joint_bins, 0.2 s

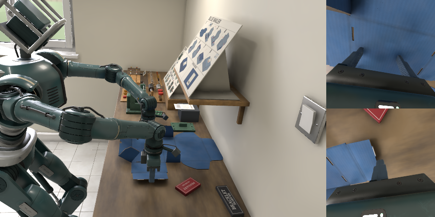R joints 98 45 -117 86 -83 70 -137, 510 -281 834, 0 -1 -100, -8 -100 1, 0. L joints 85 9 -101 69 -90 77 -124, 521 18 815, 0 0 -100, -7 -100 0, 94. Torso joints 347. Base. Camera 390 -1093 1487, 16 90 -40, 99 -15 7

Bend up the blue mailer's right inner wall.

128 128 128 128 128 129 128 0 128 128 128 128 128 128 128 220 128 128 128 128
